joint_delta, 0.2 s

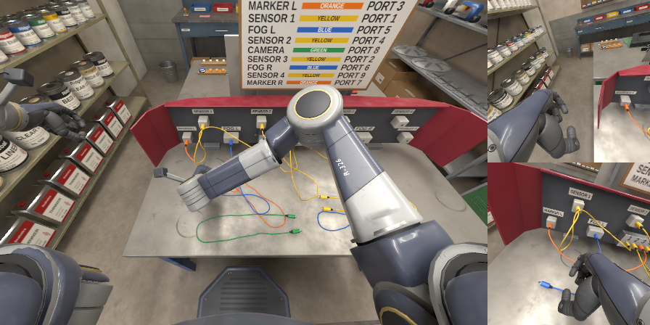R joints -17 94 -120 88 -130 69 -34, 429 173 892, 9 36 -93, 97 -26 0, 15, tips 17 26 106, 17 68 108, 6 44 74, -10 40 66, -21 39 60. L joints 84 73 -53 97 -109 85 -142, 473 447 1103, 19 -33 -93, -87 -50 0, 15, tips 18 -26 106, 17 -69 107, 6 -44 74, -10 -41 66, -22 -40 59. Torso joints 581. Base. Head 0 52. Camera 108 3 1435, 61 0 -79, 0 -100 0

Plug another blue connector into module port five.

R480463484429484457477501t500499500i500500500m500499500r500500499l500500500 L500500500501500500500500t500500500i500499500m500500500r500500499l500500500 B500500500 E499500
